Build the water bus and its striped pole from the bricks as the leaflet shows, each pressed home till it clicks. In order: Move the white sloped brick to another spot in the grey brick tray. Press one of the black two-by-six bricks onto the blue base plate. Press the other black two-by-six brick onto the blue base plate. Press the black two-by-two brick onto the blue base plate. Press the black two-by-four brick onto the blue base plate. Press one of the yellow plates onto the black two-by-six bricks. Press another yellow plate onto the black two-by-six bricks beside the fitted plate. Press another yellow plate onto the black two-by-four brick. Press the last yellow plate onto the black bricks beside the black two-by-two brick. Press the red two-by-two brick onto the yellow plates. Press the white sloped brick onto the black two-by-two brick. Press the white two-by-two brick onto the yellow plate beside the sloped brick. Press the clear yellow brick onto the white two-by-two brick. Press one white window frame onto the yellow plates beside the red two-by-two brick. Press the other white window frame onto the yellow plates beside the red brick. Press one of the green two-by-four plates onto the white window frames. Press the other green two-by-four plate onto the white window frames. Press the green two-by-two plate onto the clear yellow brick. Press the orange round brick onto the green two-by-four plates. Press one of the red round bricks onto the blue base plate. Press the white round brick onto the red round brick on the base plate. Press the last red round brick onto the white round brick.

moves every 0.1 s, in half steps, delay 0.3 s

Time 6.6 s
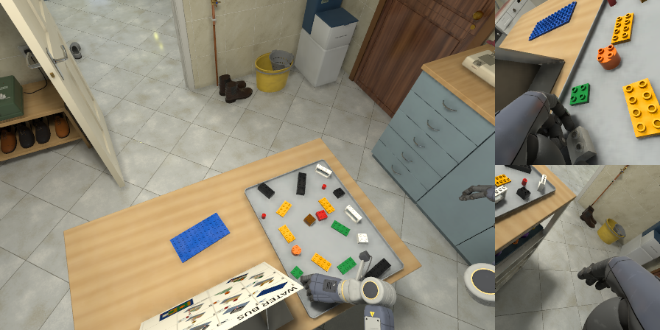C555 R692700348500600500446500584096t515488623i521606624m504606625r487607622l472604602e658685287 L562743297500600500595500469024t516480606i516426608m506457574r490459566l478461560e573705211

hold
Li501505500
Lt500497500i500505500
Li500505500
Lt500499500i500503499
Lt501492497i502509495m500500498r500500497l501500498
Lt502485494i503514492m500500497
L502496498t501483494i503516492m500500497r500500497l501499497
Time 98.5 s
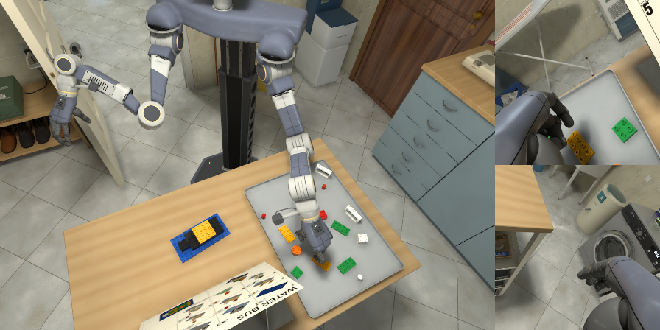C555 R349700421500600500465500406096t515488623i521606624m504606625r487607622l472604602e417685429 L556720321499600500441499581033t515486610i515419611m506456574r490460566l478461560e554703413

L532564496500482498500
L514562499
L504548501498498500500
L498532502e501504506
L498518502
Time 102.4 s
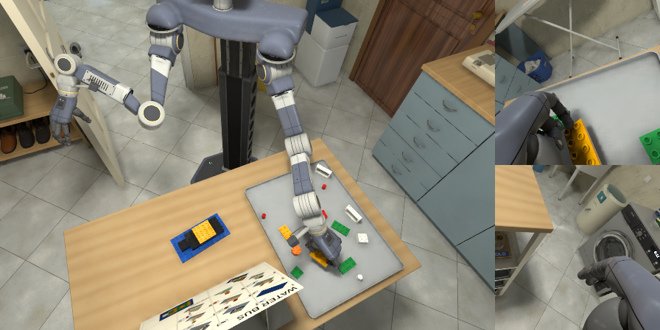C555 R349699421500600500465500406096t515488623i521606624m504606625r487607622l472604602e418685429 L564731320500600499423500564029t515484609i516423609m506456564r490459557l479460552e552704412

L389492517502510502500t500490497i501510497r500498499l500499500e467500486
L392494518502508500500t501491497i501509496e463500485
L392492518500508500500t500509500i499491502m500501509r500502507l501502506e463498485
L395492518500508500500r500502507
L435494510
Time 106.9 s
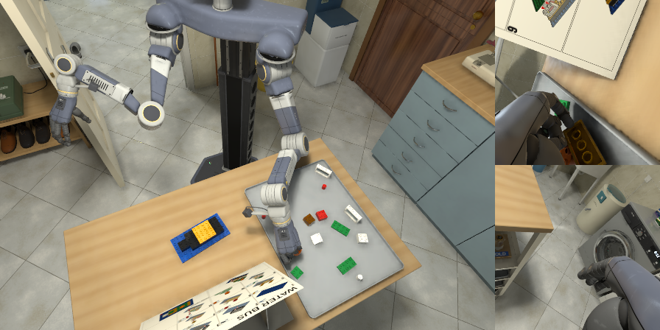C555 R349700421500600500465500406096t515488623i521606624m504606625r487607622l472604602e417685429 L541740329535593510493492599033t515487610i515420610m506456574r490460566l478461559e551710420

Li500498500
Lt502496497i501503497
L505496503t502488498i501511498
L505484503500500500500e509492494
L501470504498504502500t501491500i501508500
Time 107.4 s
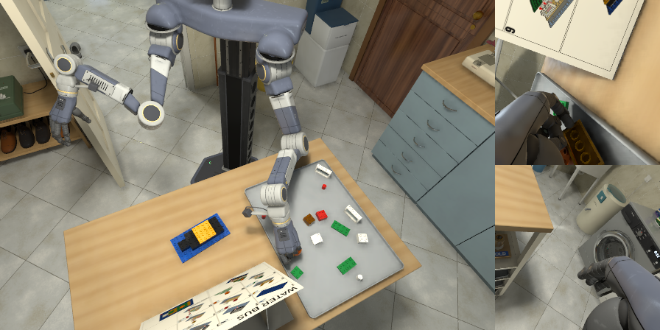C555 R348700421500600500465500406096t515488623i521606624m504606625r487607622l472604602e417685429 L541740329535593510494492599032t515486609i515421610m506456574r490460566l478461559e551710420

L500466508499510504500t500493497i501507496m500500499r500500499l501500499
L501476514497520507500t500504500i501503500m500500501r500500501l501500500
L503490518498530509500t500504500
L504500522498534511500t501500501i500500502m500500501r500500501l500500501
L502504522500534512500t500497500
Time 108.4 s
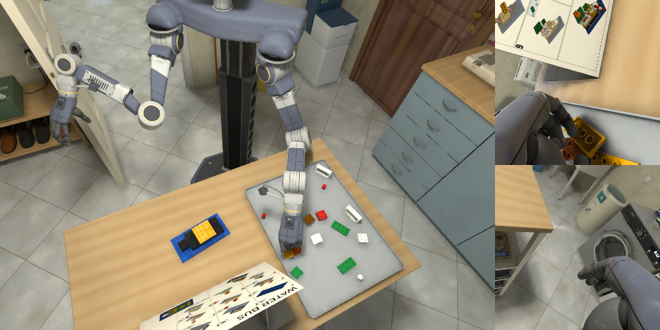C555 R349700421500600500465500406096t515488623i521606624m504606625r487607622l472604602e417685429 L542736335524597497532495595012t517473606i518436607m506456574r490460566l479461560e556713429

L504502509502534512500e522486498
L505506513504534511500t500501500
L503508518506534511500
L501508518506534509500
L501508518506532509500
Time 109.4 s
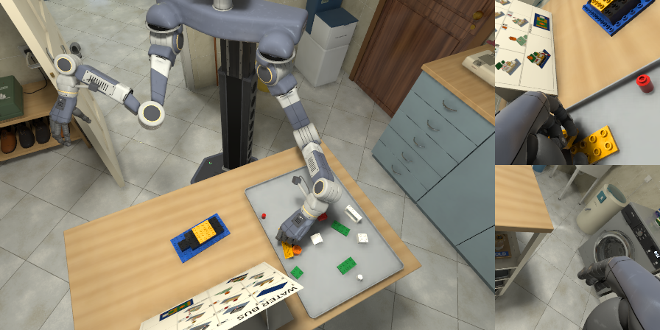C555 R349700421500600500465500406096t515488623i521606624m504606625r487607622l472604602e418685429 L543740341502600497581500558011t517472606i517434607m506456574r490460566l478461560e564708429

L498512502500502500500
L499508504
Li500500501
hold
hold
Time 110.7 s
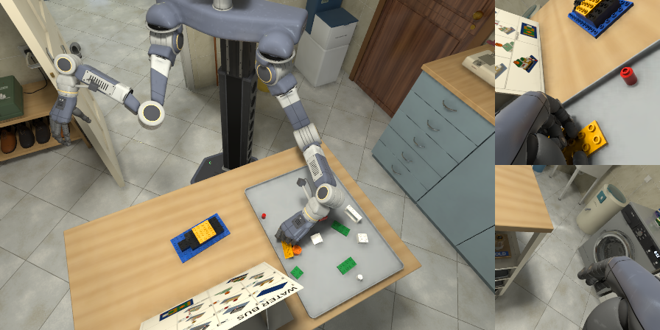C555 R349700421500600500465500406096t515488623i521606624m504606625r487607622l472604602e418685429 L543743342499600499586502551008t517470607i518437608m506457574r490460566l478461560e564708428

L498478502i501507498m500500497r500500497
L494460503t500494498i501506498m500500497r500500497l500500498
L476452504t500496498i501504499m500500497r500500497l500500498
L446454506t500497498i501503499m500500497l500499498
L422464509500498500500m500499498r500499498e490502490
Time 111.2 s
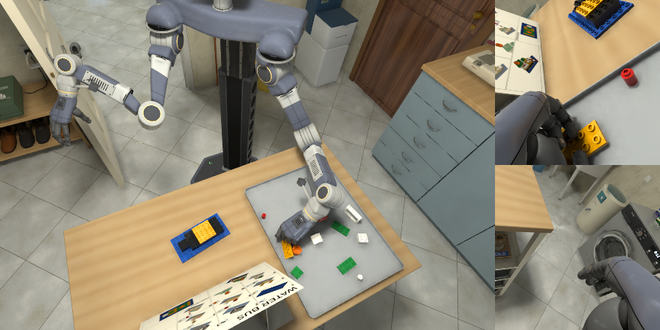C555 R349700420500600500465500406096t515488623i521606624m504606625r487607622l472604602e418685429 L542742342499600499586501551007t518469607i518437608m506456569r490460562l479461556e564707428

L407478512l500499499e484506491
L398486511500498500500r500498500
L396492511
L396494511500498502500
L396494511
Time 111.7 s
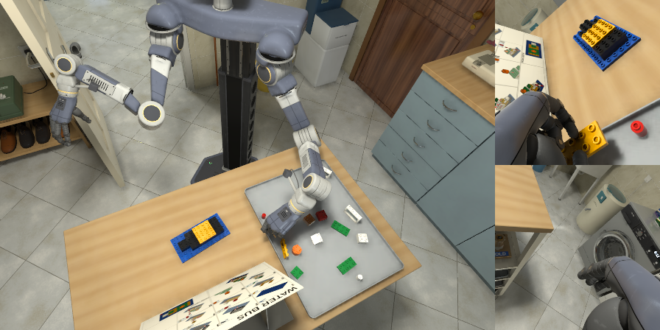C555 R349700421500600500465500406096t515488623i521606624m504606625r487607622l472604602e418685429 L527732344500600499585501552007t518469606i518437608m506456565r490459558l479460553e562707426

L398494511500498500500
L404494510498498500500e475496474
L414496510498498500500
L427500510
L442508507
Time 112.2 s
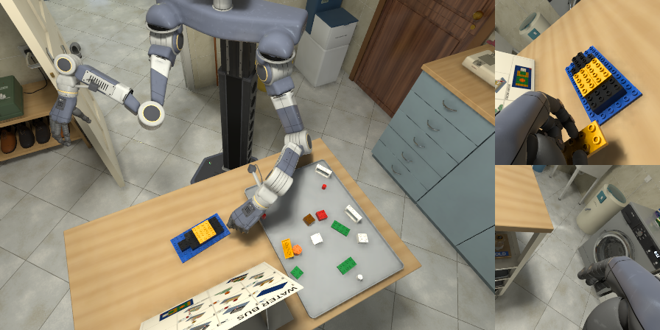C555 R349700421500600500465500406096t515488623i521606624m504606625r487607622l472604602e418685429 L498730346500600500585501553007t518469606i518437608m506456565r490458559l479460553e553709421

L462518505
L478520504
L493516503
L500510502
L502504502
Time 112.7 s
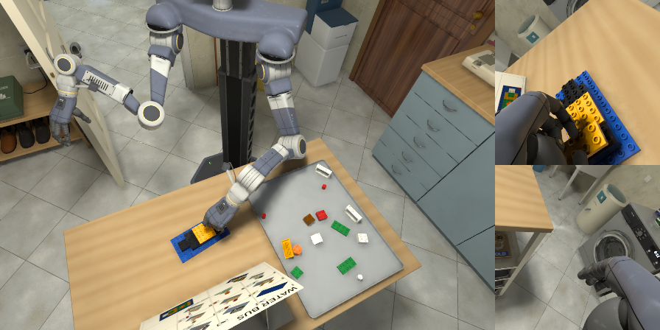C555 R348700421500600500465500406096t515488623i521606624m504606625r487607622l472604602e418685429 L480732348500600499584501554007t518469606i518437608m506456565r490458559l479460553e547709417

hold
hold
hold
hold
L502498502
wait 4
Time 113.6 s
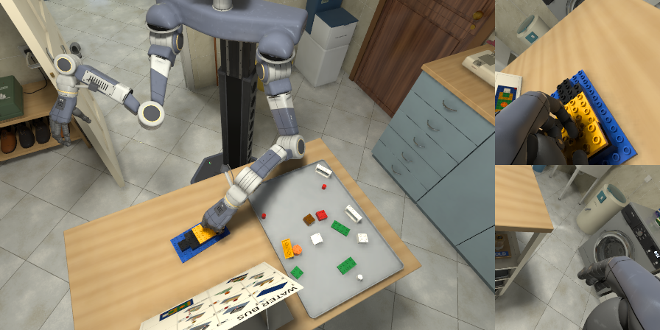C555 R349700421500600500465500406096t515488623i521606624m504606625r487607622l472604602e417685429 L479735348499600499584501554007t518469606i518437608m506456565r490458559l479460553e547710418

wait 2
L500504500498498502500
L498508500495496505500
L500510500
L500510502
L500514502
L500520502502500498500
L501528504503500493500i500504498
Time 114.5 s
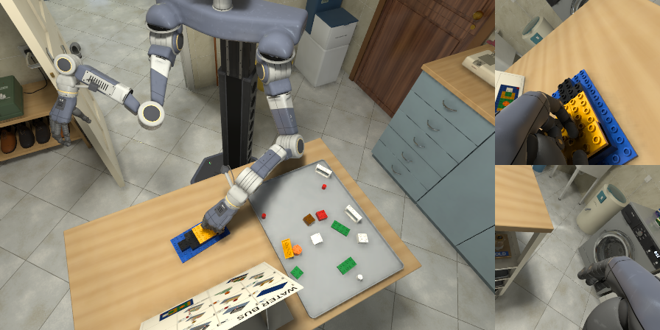C555 R349700421500600500465500406096t515488623i521606624m504606625r487607622l472604602e417685429 L478736348497600497583504556007t518469606i518437608m506456565r490458559l479460553e546712420

L501534506502500491500t501497500i500505498r499500499
L503534504504500501500t500496499m500500499l500499499
L503528504506500511500t501495499i501506499m500500498r500499498
L500514502503500506500t501494499i501507499r500499498l500499499
L500502500499500494500t501494499
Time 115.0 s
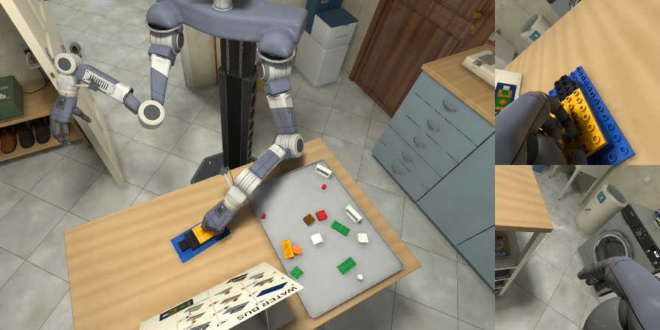C555 R349699421500600500465500406096t515488623i521606624m504606625r487607622l472604602e418685429 L479738348500600496583503556007t517469605i518436606m506456565r490458559l479460553e546712420

L500498500l500500499
L500500502m500499499
Lt501493497
hold
Lt501495498i501505498
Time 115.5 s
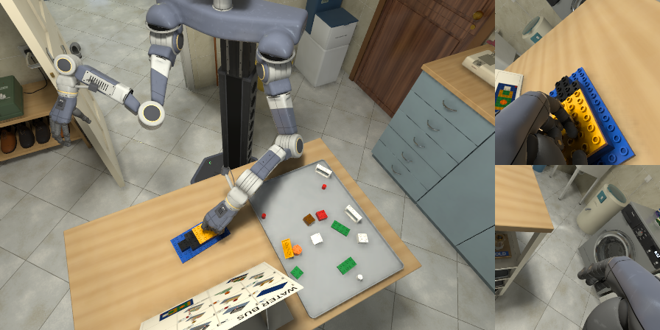C555 R348700420500600501465500406096t515488623i521606624m504606625r487607622l472604602e418685429 L478738347497600497583504556007t517469606i518437607m506456564r490457556l478458551e546712421

Lt500498499i500502499
Lt500501500i500499500
Lt500503500i500498500
hold
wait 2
L500496502i500498501e507494493
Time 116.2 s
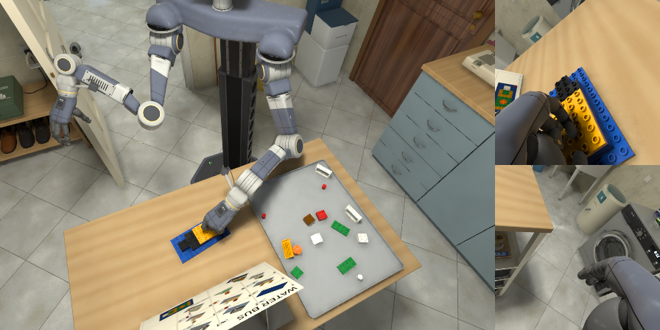C555 R349700421500600500465500406096t515488623i521606624m504606625r487607622l472604602e417685429 L478738348497600497583504556010t517471606i518436607m506455563r490457556l478459551e546712421

L500490502
L500486500
L500484502m500501505r500502504l501502502
L500488502m500502507r500501504l501502505
Lm500502507r500503505l500501504
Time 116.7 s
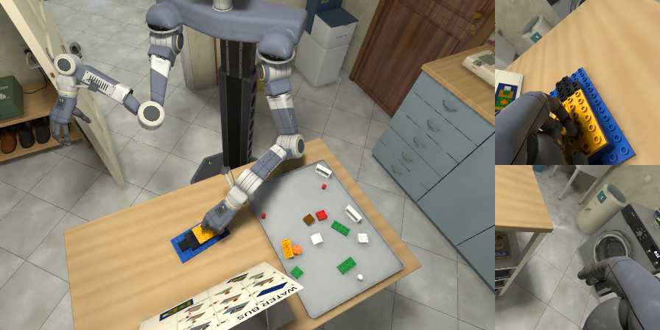C555 R349700421500600500465500406096t515488623i521606624m504606625r487607622l472604602e417685429 L479737348497600497583504556012t517472606i518434608m506455563r490457556l478459551e547712420

Lm500500506r500501506l500500503
L500500502m500500505
Ll501500502
Lr500500502
L500498502500498500500t500495500i500505500l500501503
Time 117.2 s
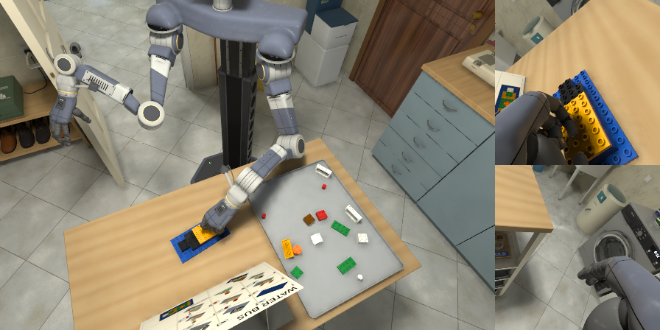C555 R349700421500600500465500406096t515488623i521606624m504606625r487607622l472604602e417685429 L478735348497600497583504556011t517472606i518434608m506456572r490460563l478460556e547711420

L500496502500496500500
L500496502500490500500i500505500l500500502
L502496502500484500500i500504500
L500496502500478500500
L500498502502472500500t500499500
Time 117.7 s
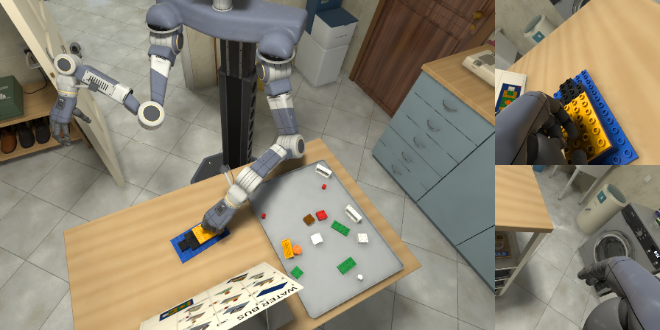C555 R349700421500600500465500406096t515488623i521606624m504606625r487607622l472604602e417685429 L478735348497600497581504558005t517468606i518438608m506457574r490460566l478461559e547711420

L500500502502468500500t500501500i500502499
L500498502502466498500t501496498i501506497m500500498r500500498l501500498
L500498502502464498500t500500499i500502499m499500500r500500499l501500500
L500498502500466500500t501496498i501504498m500500499r500500498l500500499
L500500502500466500500t500500502i499497502m500500501r500500501l500500501
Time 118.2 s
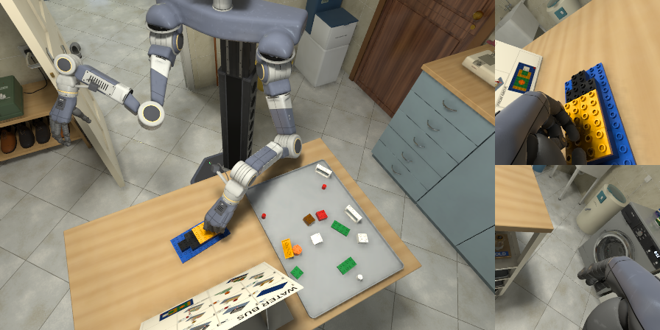C555 R349700421500600500465500406096t515488623i521606624m504606625r487607622l472604602e417685429 L479735348498600498565503576002t517467606i518442608m506457574r490460566l478461560e545713422

L500498502502466500500t500500502
L500498502502468500500
L500500502502472500500m500500501
L500500502502478500500i500499500
L502500502500482500500
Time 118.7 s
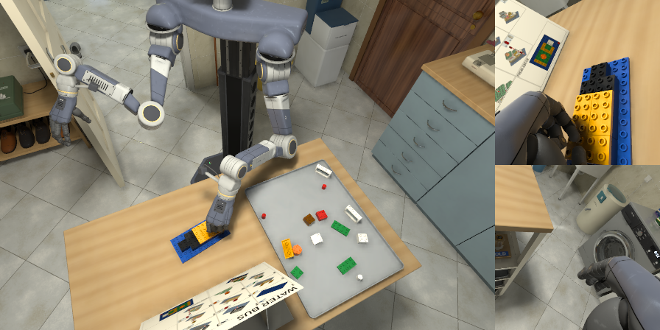C555 R349700421500600500465500406096t515488623i521606624m504606625r487607622l472604602e417685429 L479735348500600499536501593000t518464606i518442608m506457574r490460566l479461559e540715423

L502500502500486500500e499494492
L500500502500492500500
L502500502
hold
hold
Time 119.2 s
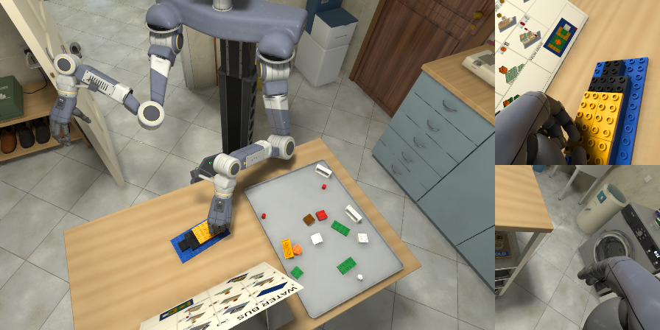C555 R348700421500600500465500406096t515488623i521606624m504606625r487607622l472604602e417685429 L479735348500600500519500598001t518465607i518441608m506457574r490460566l479461560e538715422

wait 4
L500504502
L500508502
L501516504502498498500
L503522504
L501528506507500497500
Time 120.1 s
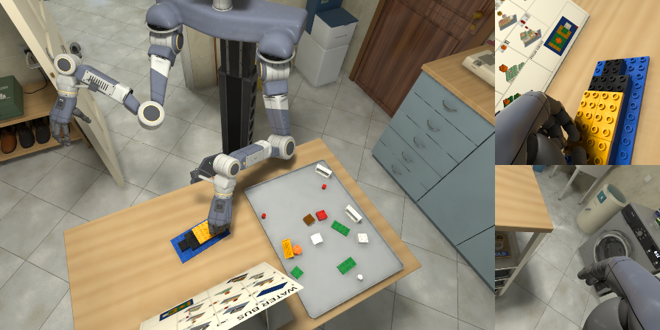C555 R348700421500600500465500406096t515488623i521606624m504606625r487607622l472604602e418685429 L479736348500600500518500598001t518465607i518441608m506457574r490460566l479461560e538715422

L503536507511502494500
L503536507504502499500t500501501i499499502
L503536507499500504500t500497500i500502501m500500499r500500499l500500499
L503536507504500499500t501493498i501505499m500500497r500500497l500500497
L501532506511500494500t501489496i501509497
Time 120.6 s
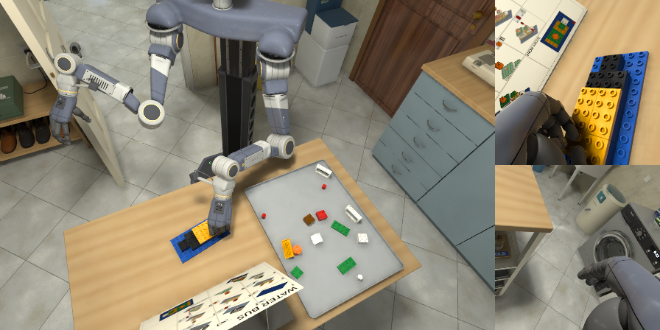C555 R348700421500600500465500406096t515488623i521606624m504606625r487607622l472604602e418685429 L479738348501600501518499598000t518464605i519442605m506457574r490460566l479461560e537715422

L501514506507500495500t501491497i501510498m500500497r500500497l501499497
L500496510500500500500m500500497r500500497l501499498
L500490508t499508504i499496505m500500502r500500502l500500502
L501486506i499495505m500500502r500500502l500500503
L500480502i499495503
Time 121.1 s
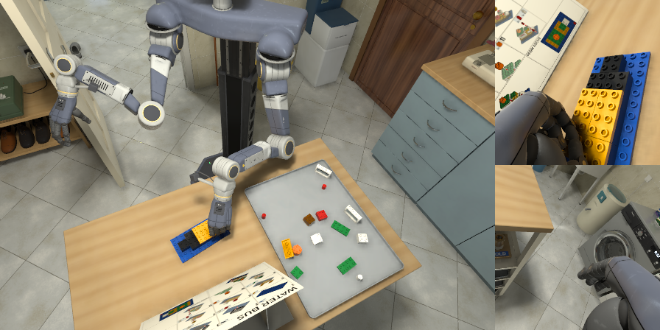C555 R348700420500600501465501406096t515488623i521606624m504606625r487607622l472604602e418685429 L479738347501600500518500598000t518457603i519446603m506457571r490460562l479460556e537715422

L500482502m500500502r500500502l500500502
L500486502
L500490502l500501501
hold
L502498502
